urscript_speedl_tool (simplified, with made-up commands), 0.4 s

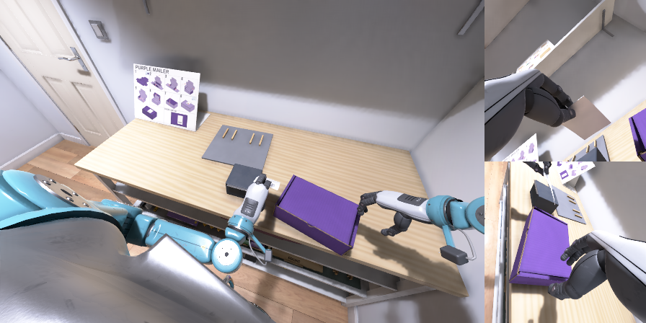R 354 459 212, 0 100 0, -47 0 88, 50, tips 15 14 124, 21 79 125, 4 80 125. L 71 440 315, 35 47 81, -19 88 -43, 0, tips 15 -40 124, 21 -51 125, 5 -52 125. Base. Head 34 47. Camera 1427, 0 73 68, 100 0 0

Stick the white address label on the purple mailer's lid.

right: speedl(in_tool([0.000, 0.000, 0.000, 0.00, 0.00, 0.00]), a=5)
right: rq_move(123)
right: set_thumb([0.000, 0.000, 0.000])
right: set_index([0.000, 0.000, 0.000])
right: set_middle([0.000, 0.000, 0.000])
left: speedl(in_tool([0.206, -0.034, 0.028, -0.01, 0.20, 0.10]), a=5)
left: rq_move(254)
left: set_thumb([0.000, 0.000, 0.000])
left: set_index([0.000, 0.000, 0.000])
left: set_middle([0.000, 0.000, 0.000])
set_base([0.000, 0.000, 0.000])
set_head([0.00, 0.00])
